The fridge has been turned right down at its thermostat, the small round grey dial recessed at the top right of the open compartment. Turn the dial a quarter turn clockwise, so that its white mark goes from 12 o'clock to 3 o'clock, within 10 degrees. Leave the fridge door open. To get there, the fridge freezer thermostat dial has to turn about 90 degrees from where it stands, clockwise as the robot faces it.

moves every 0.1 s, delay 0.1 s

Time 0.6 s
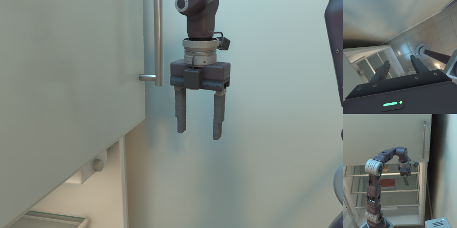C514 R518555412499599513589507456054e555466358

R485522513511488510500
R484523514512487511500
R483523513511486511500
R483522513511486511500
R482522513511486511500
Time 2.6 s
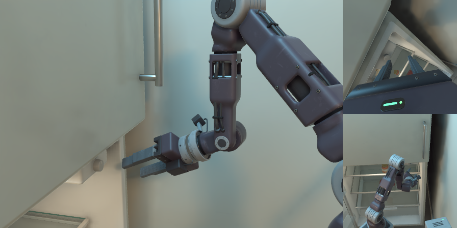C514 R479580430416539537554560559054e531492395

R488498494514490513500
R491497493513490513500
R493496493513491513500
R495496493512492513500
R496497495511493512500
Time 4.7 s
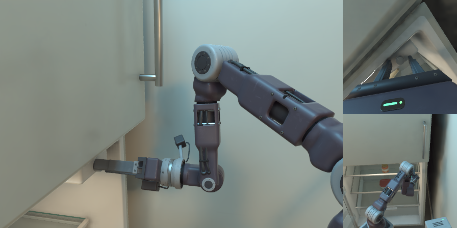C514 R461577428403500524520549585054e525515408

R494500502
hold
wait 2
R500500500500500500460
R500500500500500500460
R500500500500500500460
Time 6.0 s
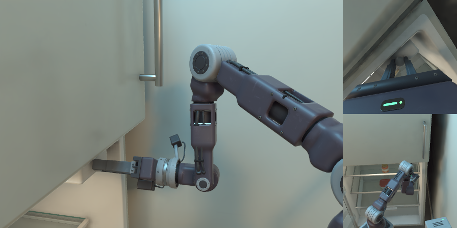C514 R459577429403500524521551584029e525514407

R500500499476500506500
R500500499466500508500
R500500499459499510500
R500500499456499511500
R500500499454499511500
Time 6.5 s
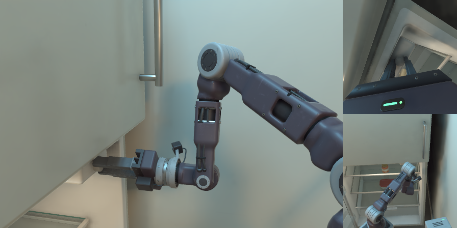C514 R459577429403500524513586550029e531515411

R500500499454499511500
R500500499454499512500
R500500499457500511500
R500500499461500510500
R500499499468500508500
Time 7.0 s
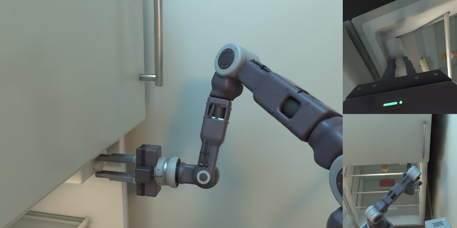C514 R459577429403501524495597478029e540516417

R500499499478499506500
R500499499488499504500
R500499499495499502500
hold
hold
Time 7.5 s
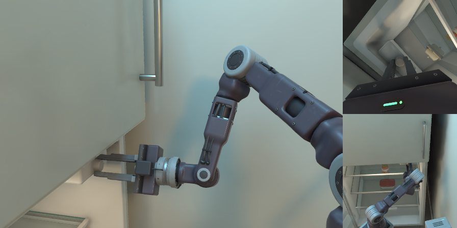C514 R459578429403501524489587452029e543517418

R500499499501500501510
R500499499501500501506
hold
hold
hold
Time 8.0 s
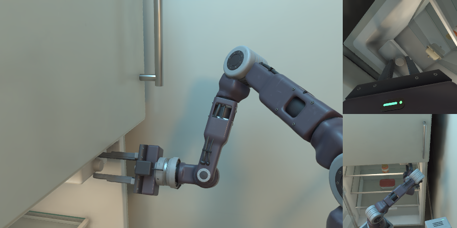C514 R459577429403500524488587452035e543518418

hold
hold
R504500499
R509500498
R517500496
R526500495e519499506
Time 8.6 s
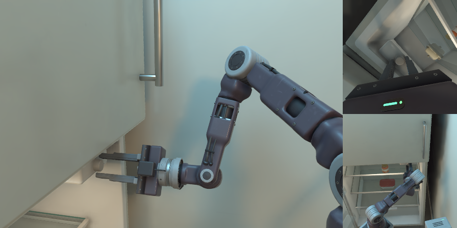C514 R462577428403500524488587453035e545518419

R536501492
R542500491500500500540
R542500490500500500540
R537500491500499500540
R529500493500499500540
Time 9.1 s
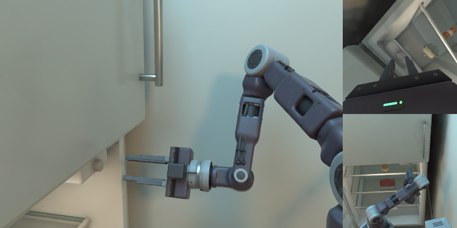C514 R480577424403500524488587452036e558517422

R520500495500499500540
R510500497500500501540
R504500499500500501535
hold
hold
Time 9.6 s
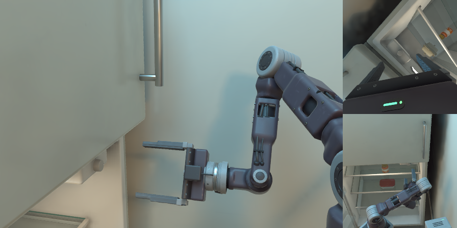C514 R486577422403500524488587452110e562518423

hold
hold
hold
hold
hold
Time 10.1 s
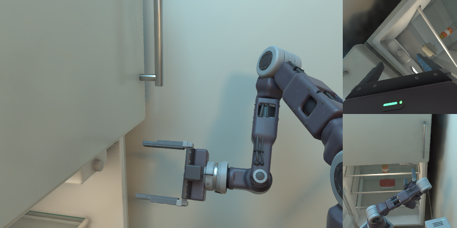C514 R486577422403500524488587452110e562518423

hold
hold
hold
hold
hold
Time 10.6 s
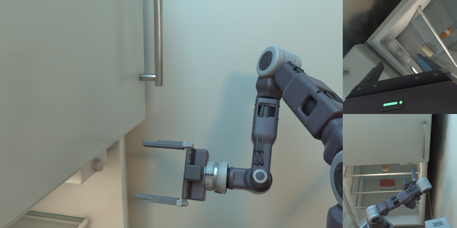C514 R486577422403500524488587452110e562518423

done
